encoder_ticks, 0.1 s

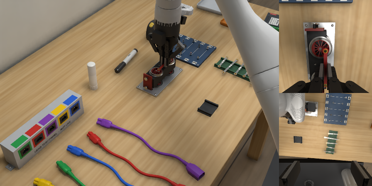R joints 5 17 -30 72 8 94 147, 435 -148 1143, 0 0 -100, 0 -100 0, 85. L joints 31 48 -10 63 8 69 55, 552 -21 890, 0 0 -100, -100 9 0, 5. Camera 152 824 1584, 37 -64 -67, -87 -50 0
2101,2237,1702,2863,2143,3117,3716,85,2397,2593,1929,2767,2144,2837,2668,5

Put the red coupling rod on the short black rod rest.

2101,2237,1702,2863,2143,3117,3716,85,2399,2580,1928,2768,2143,2850,2666,0
